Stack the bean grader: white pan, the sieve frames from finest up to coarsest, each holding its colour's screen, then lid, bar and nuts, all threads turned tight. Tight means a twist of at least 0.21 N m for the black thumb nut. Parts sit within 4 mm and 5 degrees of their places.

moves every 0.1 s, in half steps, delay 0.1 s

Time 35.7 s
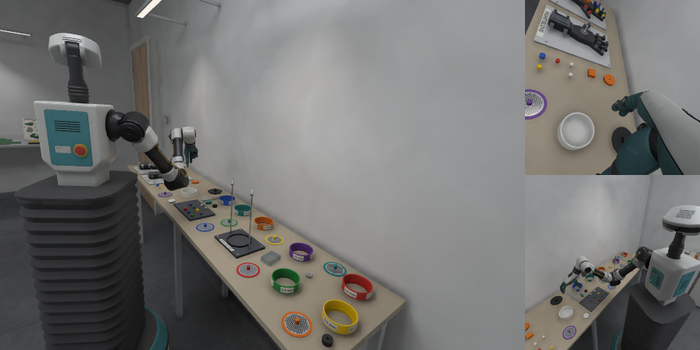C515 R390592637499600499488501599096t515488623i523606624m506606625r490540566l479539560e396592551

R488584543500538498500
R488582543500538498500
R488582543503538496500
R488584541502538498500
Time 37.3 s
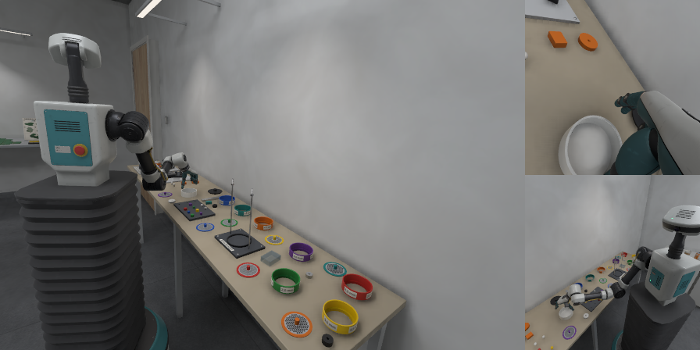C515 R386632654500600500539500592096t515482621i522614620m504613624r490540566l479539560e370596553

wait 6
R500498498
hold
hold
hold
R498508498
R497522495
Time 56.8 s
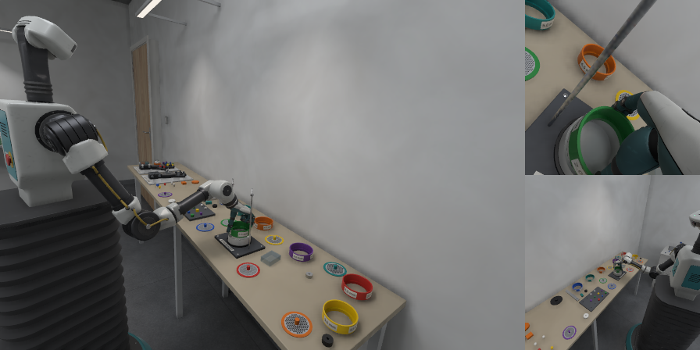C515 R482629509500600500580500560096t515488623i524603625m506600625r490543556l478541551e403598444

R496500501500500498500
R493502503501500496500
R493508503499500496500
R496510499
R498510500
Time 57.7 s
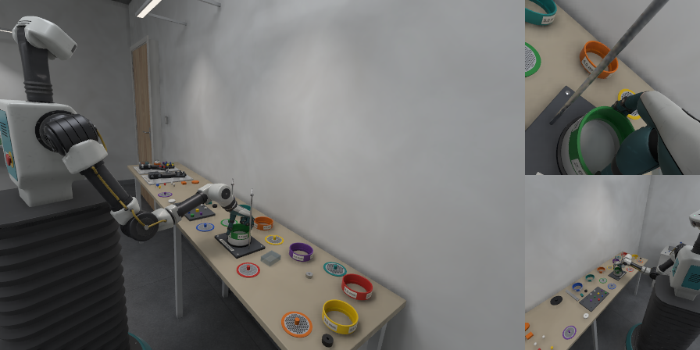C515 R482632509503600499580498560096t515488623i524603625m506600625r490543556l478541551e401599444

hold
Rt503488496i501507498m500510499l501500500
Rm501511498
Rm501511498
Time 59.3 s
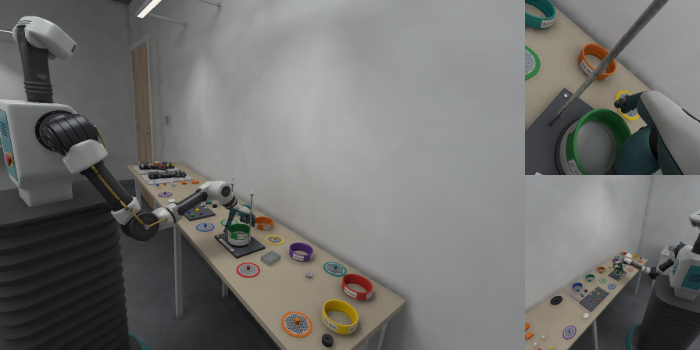C515 R482627509503600499580498560096t517477619i522612621m504614624r490543556l479541551e402599444

R498466500i500502499
R498484500
hold
hold
R512478512t498522506i502482504m502481501r500497510l500498509
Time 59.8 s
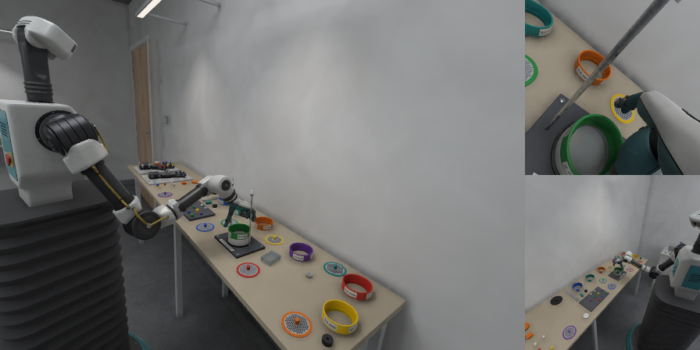C515 R482624509503600499580498560096t517477619i522612622m504614624r490543556l479541551e403598445

R526458528500496500500
R539438550500494500500i501484502
R543428565500494500500t500512501i500488500m500488500
R537422578502496500500i500488500m500488500
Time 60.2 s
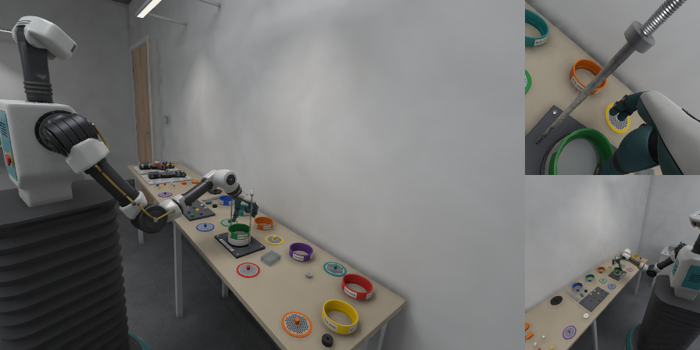C515 R488615516502600499578499562081t515498625i524593625m506595625r490540565l478539560e411590456

R524426588i500487500m500488500
R504436598500498500500t500503498i500488500m500488500
R483448603t500509499i500488500m500488500
R462474597500502500500t500511500i500489500m500488500
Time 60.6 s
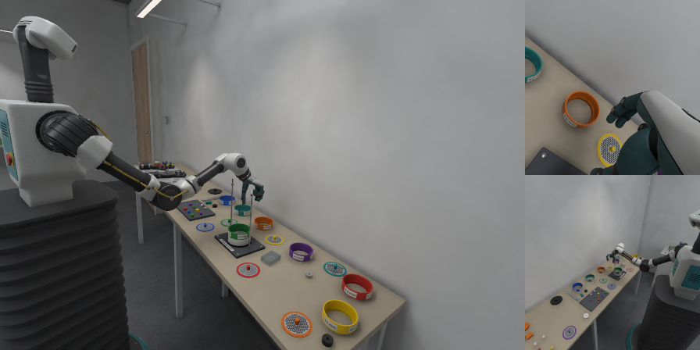C515 R493601535501600500577499564058t515506624i524577625m506579625r490540566l478539560e414576475

R445500587t500512500i500495500m500495500
R432534567t500512500i500497500m500495500
R424560550502498500500t500510500
R422582535500494500500t500504499i500495499m500495499l501500499
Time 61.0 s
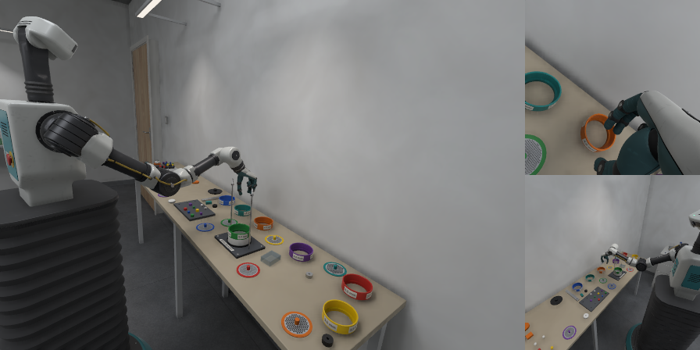C515 R481604552501600499578500563035t515520624i524570625m506570625r490540566l478539560e404575483

R430586526500490500500t500502500i500499500m500499500l501500500
R439592519500484500500t500506499i500497499m500497499l500500499
R451592517502482500500t501514497i499494499m500494498r500500497l500500498
R468580512502488502500t500501500i499500500m501500500r500500501l500499500
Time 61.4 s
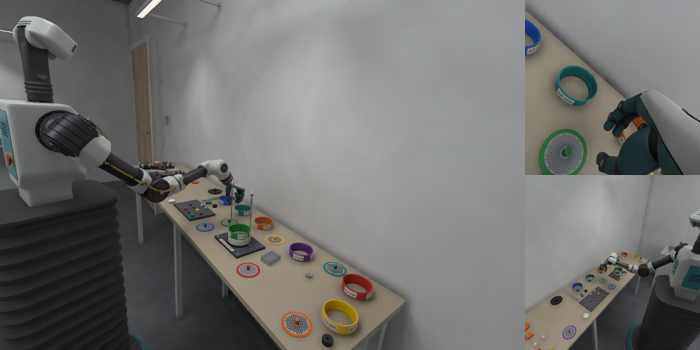C515 R469621557501600499573500568028t516524624i524567625m506567625r490540566l479539559e397581483

R483560506500494502500t499496501i500503501m500503501r500500501l500500501
R494532501
hold
R498496500502500498500
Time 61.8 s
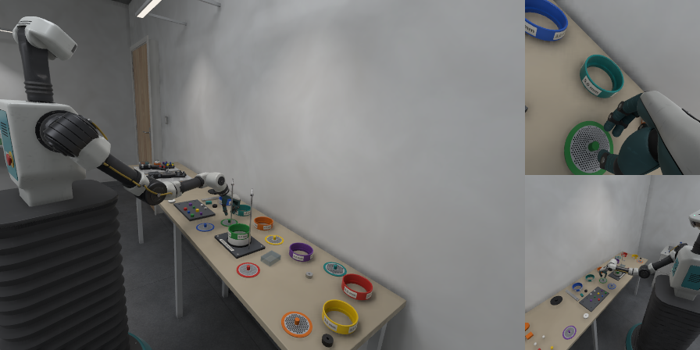C515 R465635559500600499569501572026t515526624i523567625m506567625r490540566l479539559e395582482

Ri500501500m500501500
hold
R498502500
R498514500
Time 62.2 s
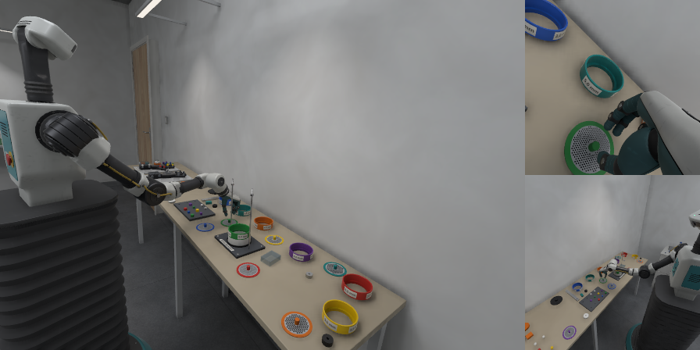C515 R465635559500600500569500572029t515525624i523568625m506568625r490540566l478539560e395583482

R500528500
R498540500
R498538500
R498528500
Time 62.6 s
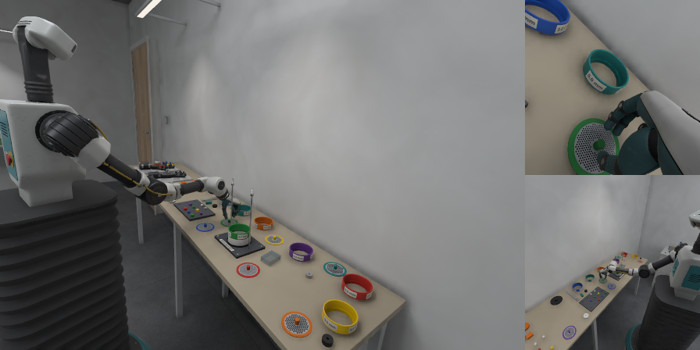C515 R465641559500600500569500572029t515525624i523569625m506569625r490540566l478539560e396582482

R498514500
hold
hold
hold
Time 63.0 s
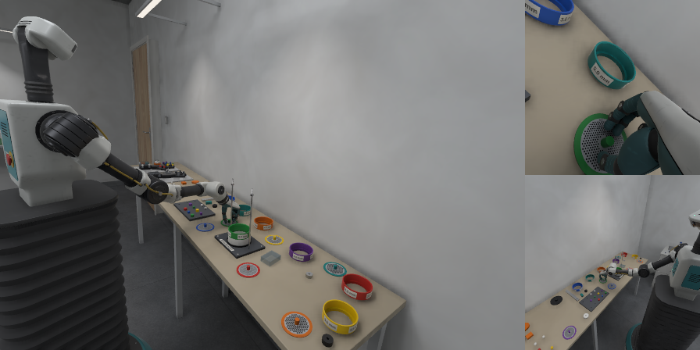C515 R465645559500600500569500572029t515525624i523569625m506569625r490540566l478539560e396581483

Rt500505500i500495500m500496500
hold
Ri500495500m500496500
Rt500504500i500495500m500495500
Ri500495500
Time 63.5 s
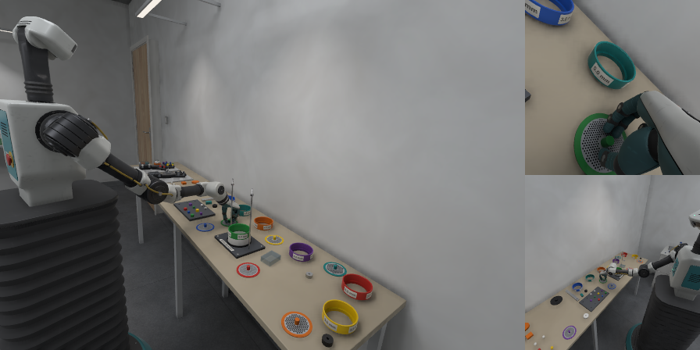C515 R465645559500600500569500572020t515529624i523564625m506565625r490540566l478539560e396581483

Rt500503500i500495500m500495500
Rt500504500i500494500m500495500
Rt500504500i500494500m500495500
Rt500504500i500494500m500495500
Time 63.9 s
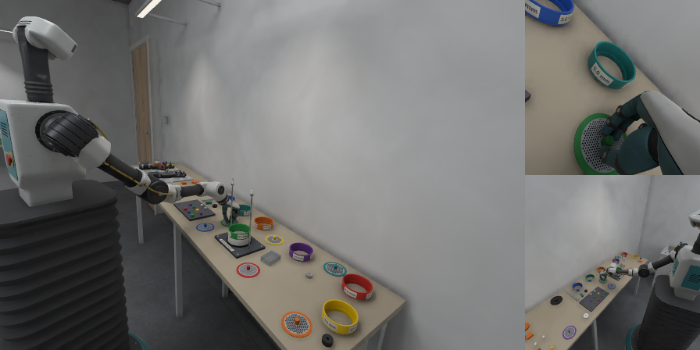C515 R465645559500600500569500572011t515533624i524558626m506559625r490540566l478539560e396581483

Rt500499500i500500499m500495500
Rt500503499i499496498m500499499
Rt501509497i499495498m500499498r500500499l500500499
Rt501512497i499494499m500498498r500500497l501500497
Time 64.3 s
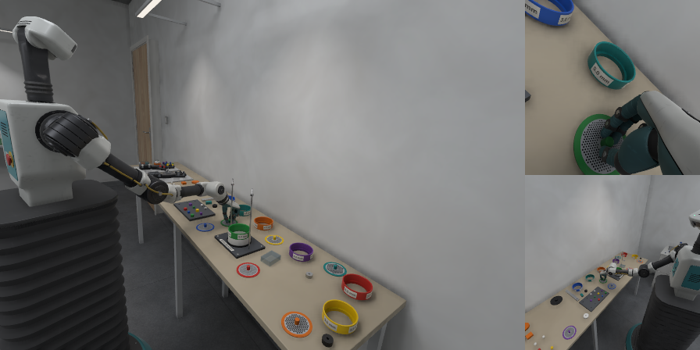C515 R465645559500600500569500572008t515533625i524555625m506555625r490540566l478539560e396581483

hold
Rt501509498r500500497
R498496500r500500497l501500498
R498490500m500496498l500500498
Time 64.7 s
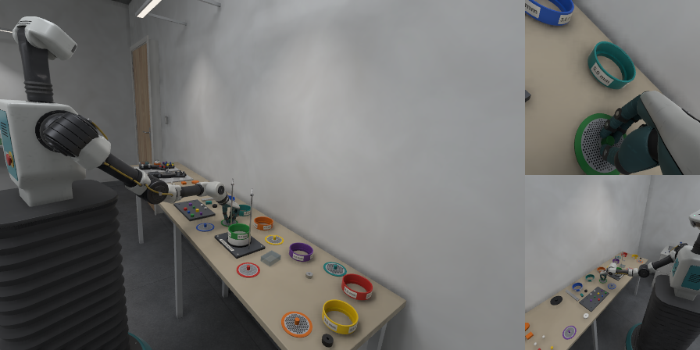C515 R465645559500600500569500572006t515535624i524555626m506556625r490540563l479539557e396581483

R498472500t502509497r500500497l500500498
R498448500r500500497l500500498
R500418500
R505396497500504500500r500501498l500501498
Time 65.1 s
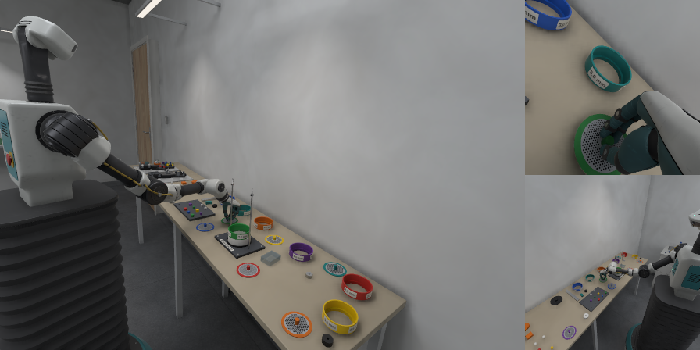C515 R465638559500600500569499572006t515535624i524555626m507556625r491540559l479539554e395582482

R517388492500508500500
R530390486500512500500t502510497i498493497r499501498l500501498
R544396476498512500500t502512497i498492497m499495498
R551402467498510502500t502510497i498493497m499496498r499501499l500501499
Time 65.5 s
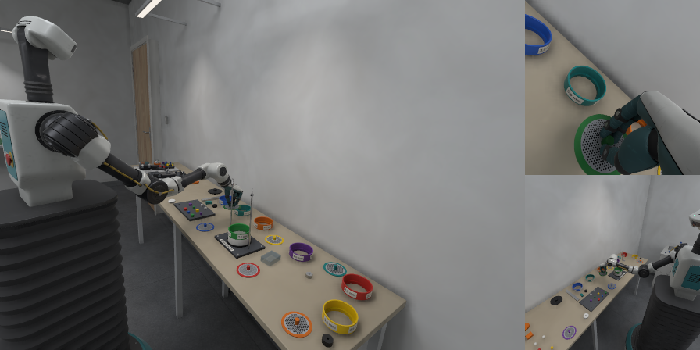C515 R469619557500600501572499569006t515535624i524555626m507556625r490541557l479541552e397581483

R557412454500508500500
R557428442500504500500r500502499
R555450425
R551474416500502500500
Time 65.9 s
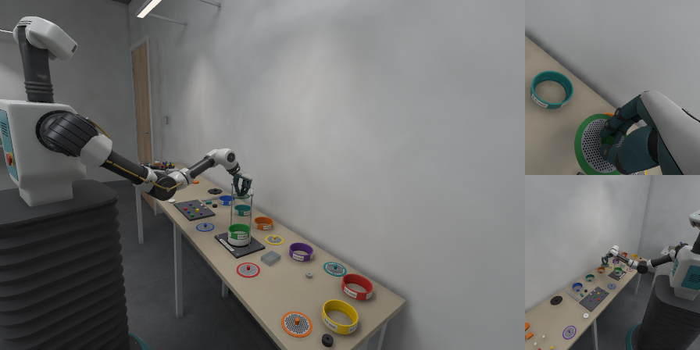C515 R481602548500600500576500565006t515535624i524555626m506556625r490542556l478541551e406577481

R540504407
R527526401500504500500t502511497
R506542402500504500500
R490552406498506500500
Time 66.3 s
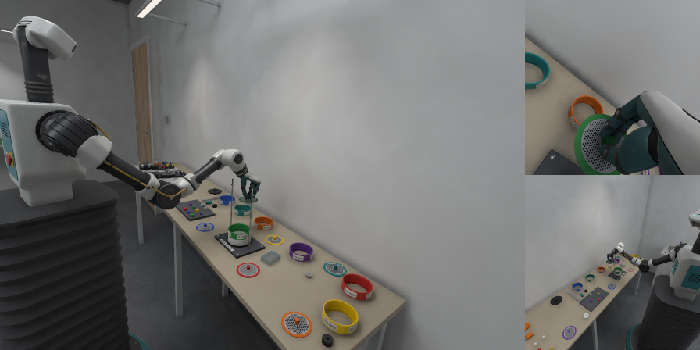C515 R490602530500600501577500563005t515535624i524555626m506556625r490543556l478542551e413582467

R471558419t502512496
R461560434500504500500i498492497
R462558454500504500500m500496498
R473550474m500495498
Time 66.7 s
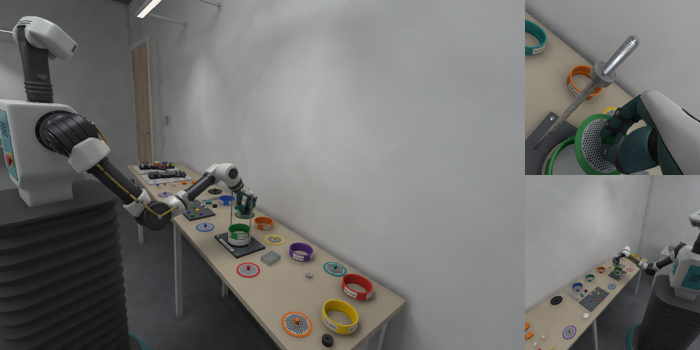C515 R485614512500600500579500561005t515535624i524555626m506556625r490543556l478542551e409594449

R487540490
R494532497
R496518499
hold
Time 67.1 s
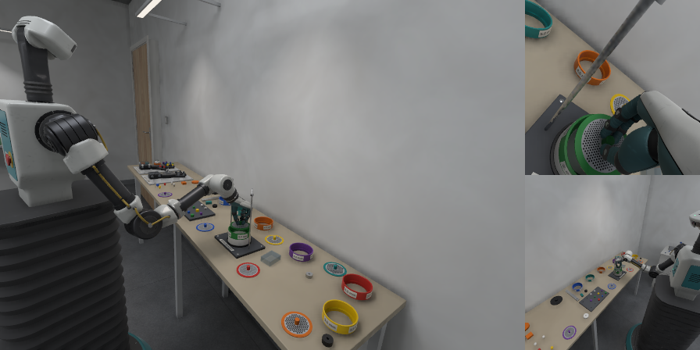C515 R482624509500600500580500560005t515535624i524555626m506556625r490543556l478542551e405598444

hold
hold
R498496500502500498500
R496496499504500499500
R496500499506500499500
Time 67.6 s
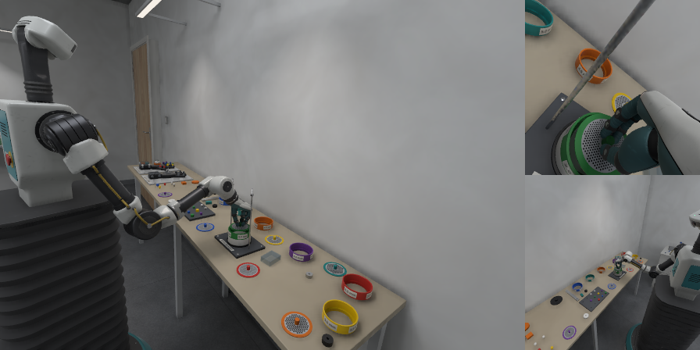C515 R482625509500600501580499560005t515535624i524555626m506556625r490543556l478542551e404598444

R496504501
R496514499
R496522499
R498526500
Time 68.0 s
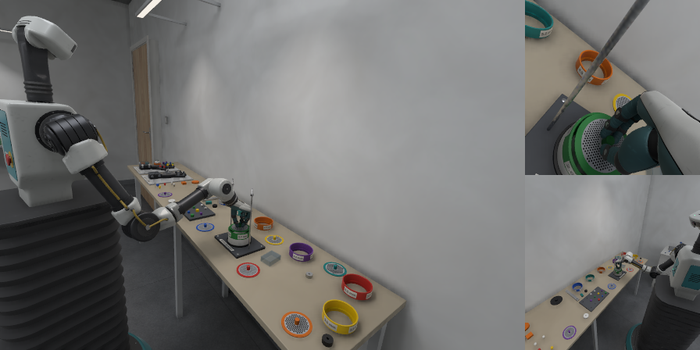C515 R482626509501600503580497560005t515535624i524555626m506556625r490543556l478542551e403599442

R498526500
R498520500
R498512500
R498504500
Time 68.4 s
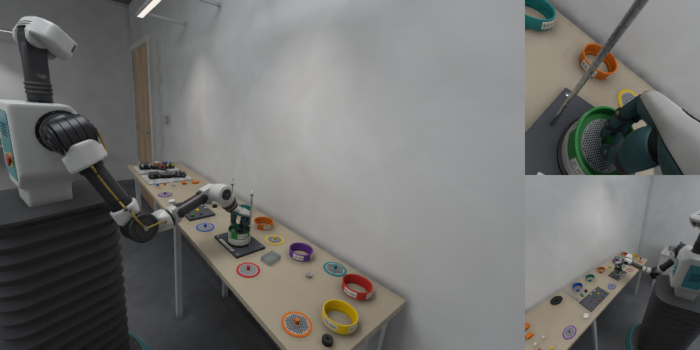C515 R482632509501600503580498560005t515535624i524555626m506556625r490543556l478542551e402599442

hold
R498498500
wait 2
R498496500t501506498i499496498m500498499
R498490500t500501500i500499500m500499500
R498474500t500498500i500502500m500502500
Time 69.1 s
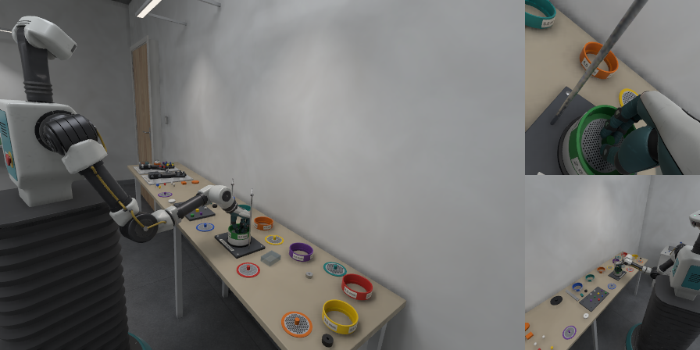C515 R482633509501600503580497560005t515535624i524555626m506556625r490543556l478542551e402599442

R498456502t500496500i500504500m500504500
R496448499t500490500i501513500m500511500r500499502l500499501
R490450497t500478500i500525499m500523500r500497503l500499504
R480464485500502500500t500470500i500531500m500529501r500498506l500499503
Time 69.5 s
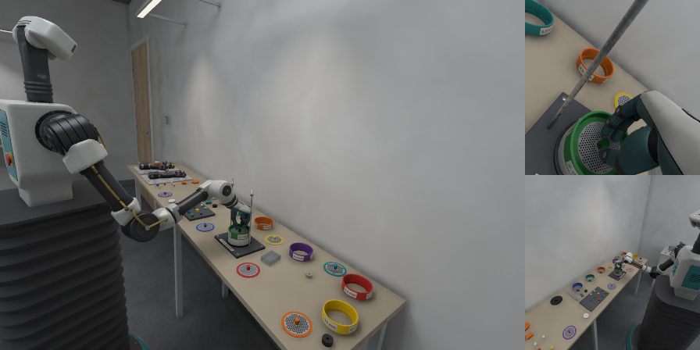C515 R482625509501600503580497560021t515528624i525564626m506564625r490542557l478541552e404599442

R468480469498504500500t500466499i499535499m500532501r500499504l501499505
R457494449498506502500t501475498m500528499l500500503
R451500434498506502500t500486498m500518499r500500502l500500503
R458502425498506502500t500495499i499505499r500500502l500500502
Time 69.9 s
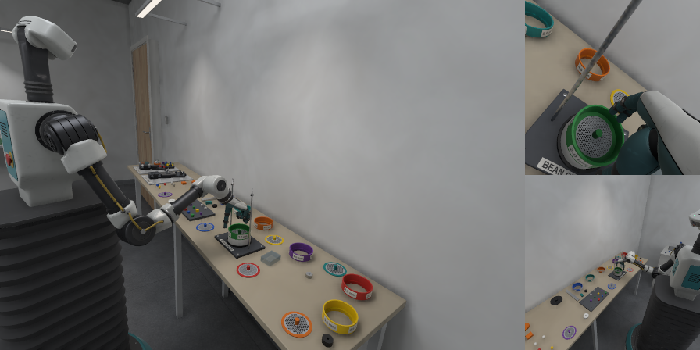C515 R476622503501600503582498558092t515493624i524601626m506598626r490541562l478540557e401601436

R475502422498506500500r500500502
R494502414498506500500r500500502
R507504410498506502500r500500502l501500501
R511504423498506502500r500500502
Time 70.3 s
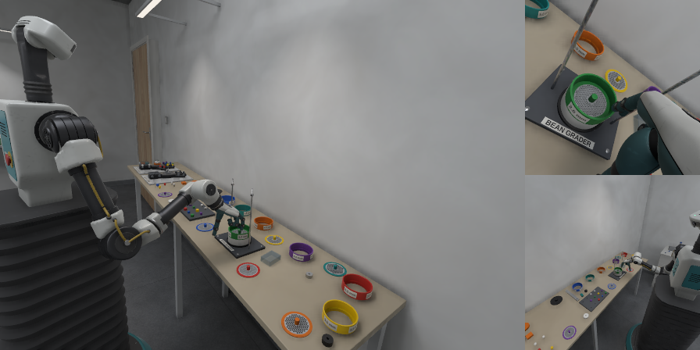C515 R471623486501600501584498554096t515488623i523604625m506607625r490540564l478540558e400600415

R510504445l501499501
R504502472
hold
hold
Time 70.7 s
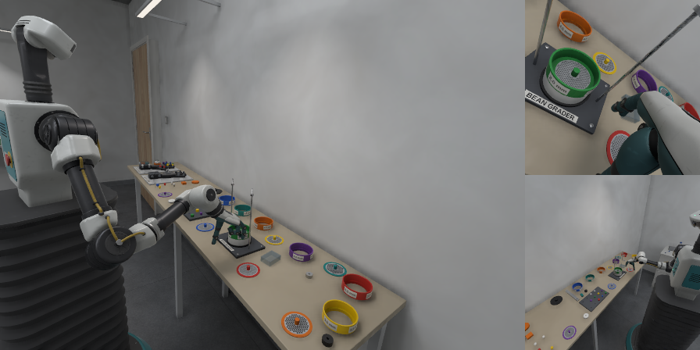C515 R473624473500600500586500552096t515488623i523604625m506607625r490540566l479539560e405591397

hold
hold
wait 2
R500498502
hold
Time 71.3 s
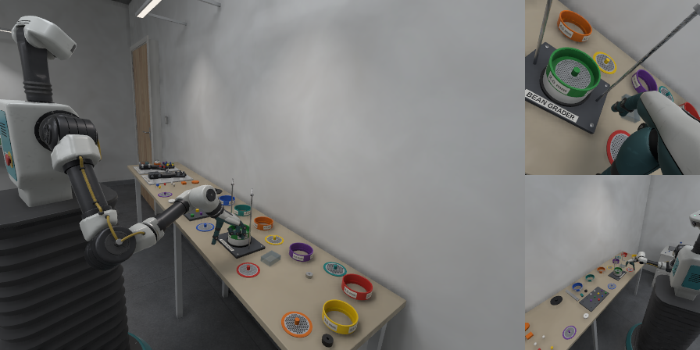C515 R473624474500600500586500552096t515488623i523604625m506607625r490540566l479539560e405591397

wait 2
B500499500
B501494500
B502487500
B503480500
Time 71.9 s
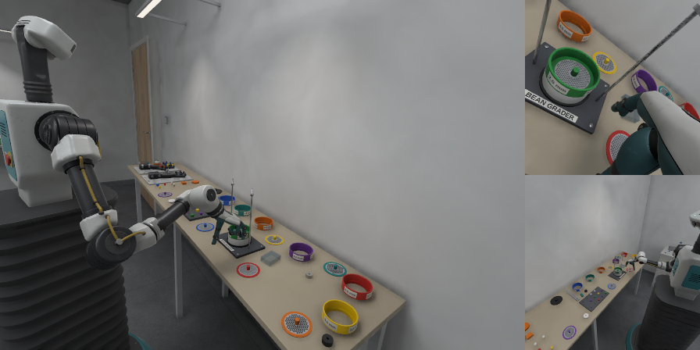C515 R474624474500600500586499552096t515488623i523604625m506607625r490540566l479539560e406591396

B504473500
B504467500
B505462499
B506458499
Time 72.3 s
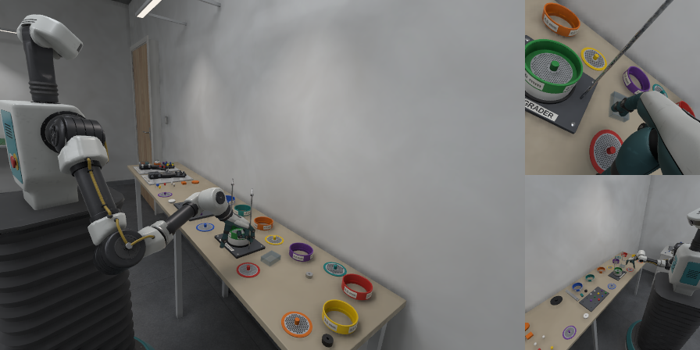C515 R484625468500600500586500552096t515488623i523604625m506607625r490540566l479539560e416591390

B506454500
B506451500
B507448500
B508446499
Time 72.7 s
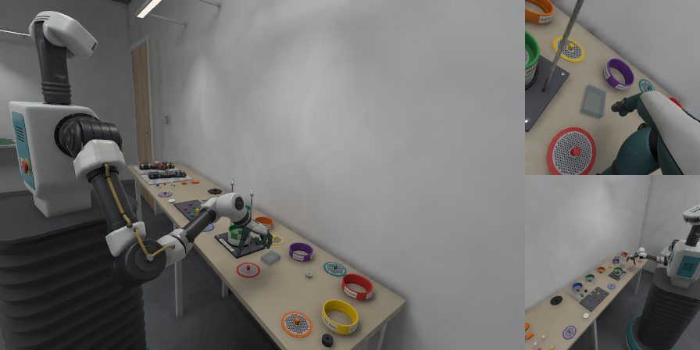C515 R501624457500600500586500552096t515488623i523604625m506607625r490540566l479539560e433591380

B507446499
B507446500
B507447500
B507449500
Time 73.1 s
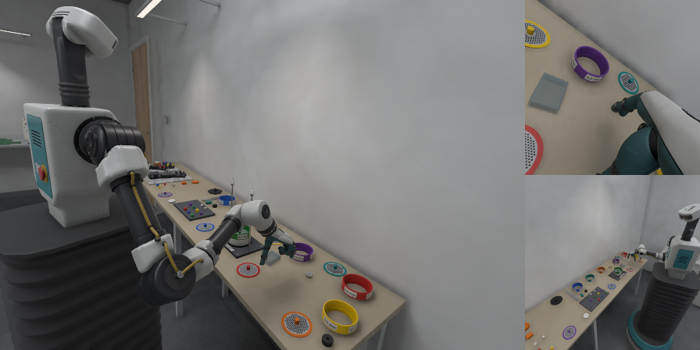C515 R524625443500600500586500552096t515488623i523604625m506607625r490540566l479539560e458591365

B507451499
B506455499
B505459500
B505464500
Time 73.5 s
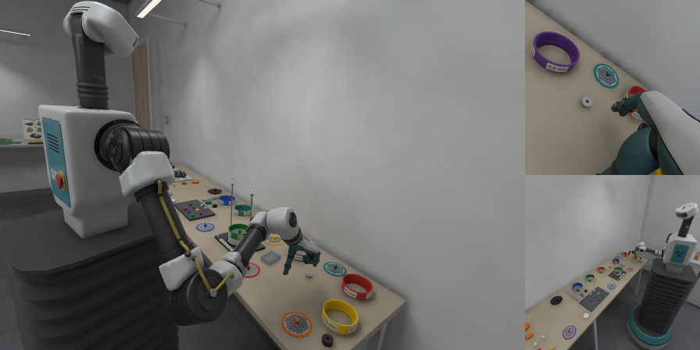C515 R542625432500600500586500551096t515488623i523604625m506607625r490540566l479539560e476592355

B504470500
B503476500
B502483500
B502489500
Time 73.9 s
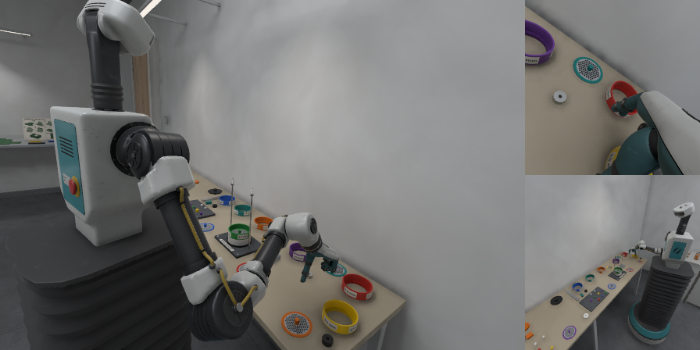C515 R552625426500600500586500551096t515488623i523604625m506607625r490540566l479539560e483592350

hold
hold
R498498502
hold
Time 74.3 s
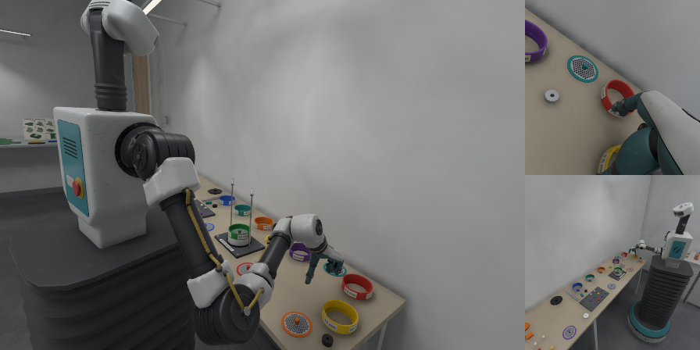C515 R554624425500600500586500551096t515488623i523604625m506607625r490540566l479539560e486592349

hold
hold
hold
hold
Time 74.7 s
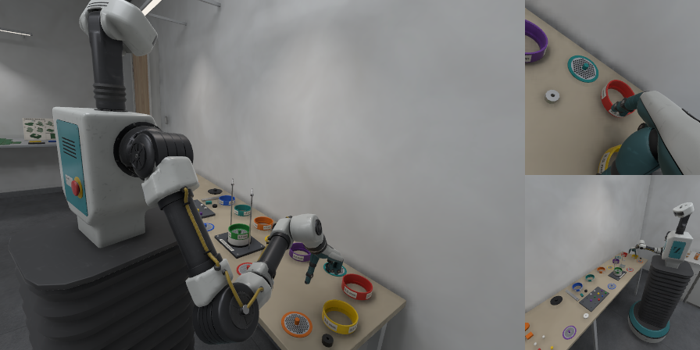C515 R554625425500600500586500551096t515488623i523604625m506607625r490540566l479539560e486591348

hold
R519498511500498500500
R544502519500496500500
R570504530500496500500
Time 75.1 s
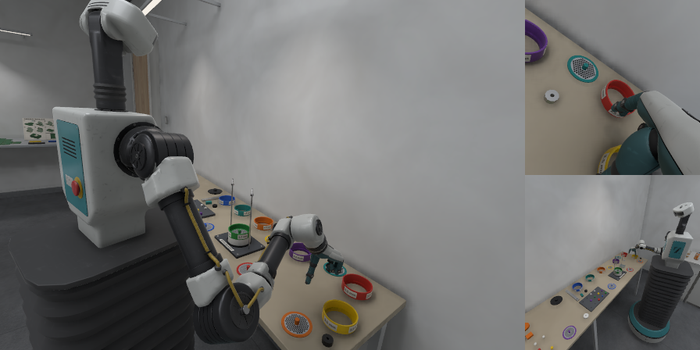C515 R556625425500600500586500552096t515488623i523604625m506607625r490540566l479539560e487592349

R588506537500494500500
R597506542500492500500
R597508540500492498500
R592510538500494498500
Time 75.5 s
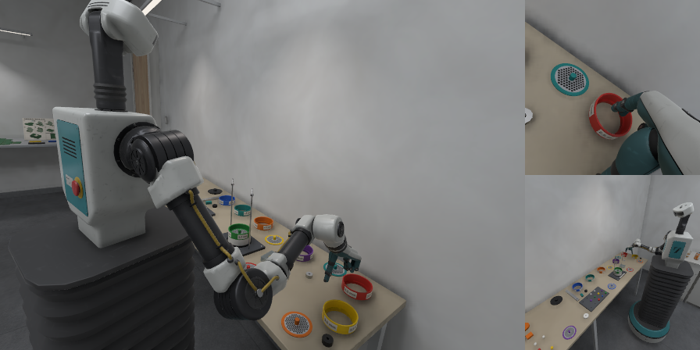C515 R573627432499600500583501556096t515488623i523604625m506607625r490540566l479539560e494592365

R584510534498494498500
R559516525
R534520515500496498500
R512514504500498498500
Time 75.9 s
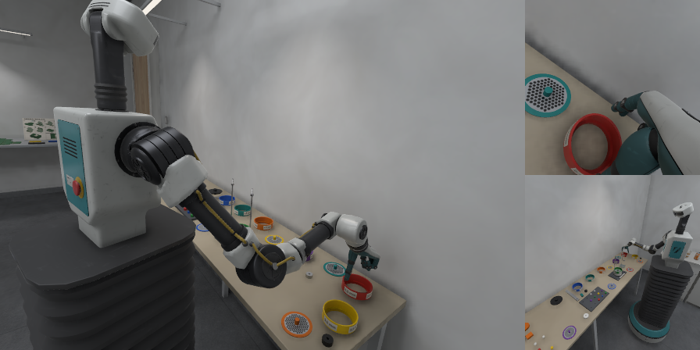C515 R590630439499600500581501559096t515488623i523604625m506607625r490540566l479539560e502587383

hold
R496496499
hold
hold
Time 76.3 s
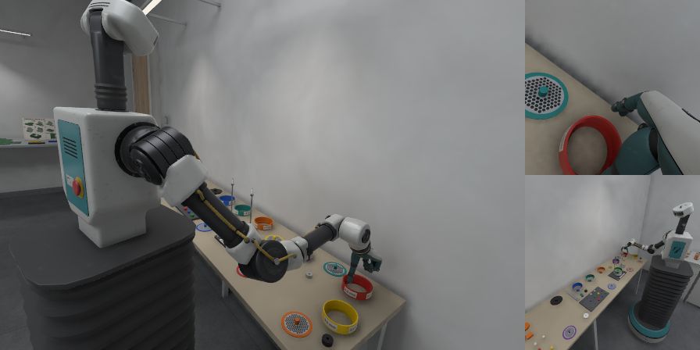C515 R592632440500600500580500560096t515488623i523604625m506607625r490540566l479539560e503587386

hold
hold
R496494497
hold
hold
